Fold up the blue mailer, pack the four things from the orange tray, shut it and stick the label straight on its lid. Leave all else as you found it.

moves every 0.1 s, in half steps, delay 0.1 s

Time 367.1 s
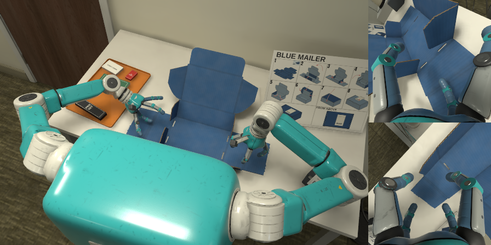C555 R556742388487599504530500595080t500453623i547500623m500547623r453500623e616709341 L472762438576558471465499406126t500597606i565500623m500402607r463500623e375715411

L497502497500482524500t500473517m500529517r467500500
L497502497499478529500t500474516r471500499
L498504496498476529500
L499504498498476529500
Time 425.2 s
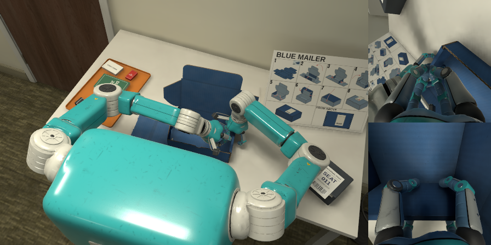C555 R551769420500600500585500553052t500467623i532500623m500533623r467500623e597716363 L540745405568572517468550419000t500505624i505500624m500494623r496500623e437712421

Lt500470475i462500460m500535464r538500461
Lt500476481i468500471m500529474r532500472
Lt500482487i475500481m500521483r524500481
Lt500488492i484500489m500512490r515500489
Lt500495497i494500496m500503497r505500497
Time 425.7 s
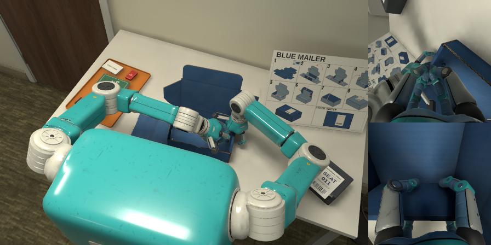C555 R551769420500600500585500553052t500467623i532500623m500533623r467500623e597716363 L540745405568572517468549419000t500506624i505500624m500493623r495500623e437712421

R498498496 Lt500496497i496500497m500502498r504500498
hold
hold
Lt500495497r505500497
hold
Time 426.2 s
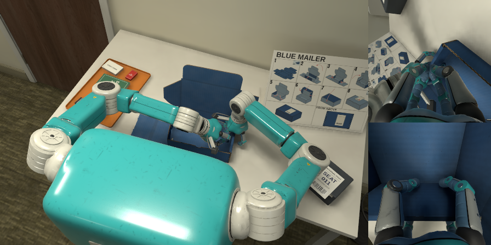C555 R551769420500600500585500553052t500467623i532500623m500533623r467500623e597716363 L540745405568572517468549419003t500508624i507500624m500491623r494500623e437712421

L477494508
L436490524r504500497
R497474499 L409486536503502503500
R497432499 L402486541511504504500t500496497e406474524
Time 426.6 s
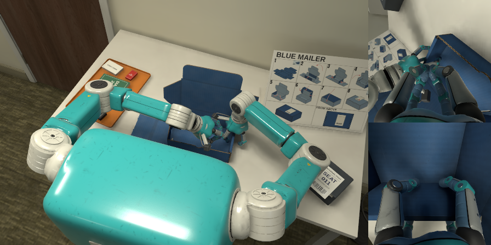C555 R551765420500600500585500553052t500467623i532500623m500533623r467500623e597715363 L526743410567572518466551421003t500508624i507500624m500491623r494500623e425711424

R491410500502500504500 L415488535518506507500r504500498
R478414499502500510500 L436490528525510513500
R458438499504502518500e500482509 L451490524531512515500
R438468499505502526500 L461492521532512514500
